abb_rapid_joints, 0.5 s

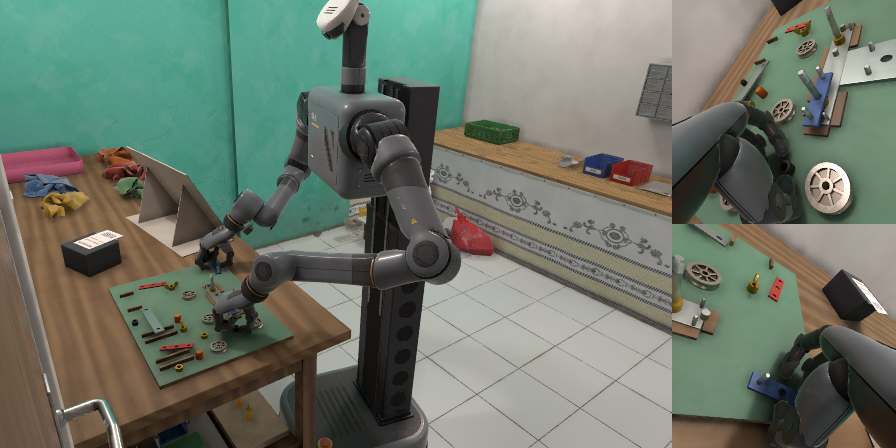R joints -4 42 -52 122 -15 -72 75, 408 -149 789, 0 0 -100, 98 -17 0, 13, tips 17 26 107, 26 67 109, 6 43 74, -13 41 66. L joints -7 58 -41 125 19 -43 27, 415 184 791, 0 0 -100, -85 52 -1, 10, tips 17 -28 107, 26 -65 109, 6 -43 75, -13 -41 67. Torso joints 696. Base. Camera 569 1180 1511, -35 -85 -40, -93 37 3
T_ROB_R: MoveAbsJ [-4.4,42.1,-51.5,121.6,-14.5,-71.6,74.7], vmax, fine, tool0;
T_ROB_R: g_MoveTo 12.9;
T_ROB_R: Set_thumb [16.8,25.8,107.4];
T_ROB_R: Set_index [25.8,67.1,108.7];
T_ROB_R: Set_middle [5.6,43.3,74.3];
T_ROB_R: Set_ring [-13.1,40.5,66.4];
T_ROB_L: MoveAbsJ [-6.6,57.7,-40.9,124.5,18.7,-42.5,27.2], vmax, fine, tool0;
T_ROB_L: g_MoveTo 10.4;
T_ROB_L: Set_thumb [17.3,-27.6,107.1];
T_ROB_L: Set_index [25.6,-65.4,109.1];
T_ROB_L: Set_middle [5.6,-43.5,74.7];
T_ROB_L: Set_ring [-13.1,-40.6,66.5];
Set_torso [695.9];
Set_base [0.0,0.0,0.0];

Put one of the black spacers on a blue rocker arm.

T_ROB_R: MoveAbsJ [-4.4,42.1,-51.6,121.4,-14.5,-71.5,74.8], vmax, fine, tool0;
T_ROB_R: g_MoveTo 8.0;
T_ROB_R: Set_thumb [17.4,26.0,107.4];
T_ROB_R: Set_index [25.4,57.9,108.7];
T_ROB_R: Set_middle [5.6,43.5,74.1];
T_ROB_R: Set_ring [-13.3,40.4,65.9];
T_ROB_L: MoveAbsJ [-6.6,57.6,-41.0,124.5,18.7,-42.6,27.3], vmax, fine, tool0;
T_ROB_L: g_MoveTo 1.1;
T_ROB_L: Set_thumb [17.3,-31.7,107.7];
T_ROB_L: Set_index [25.2,-55.6,109.2];
T_ROB_L: Set_middle [5.6,-43.5,74.8];
T_ROB_L: Set_ring [-13.3,-40.6,66.1];
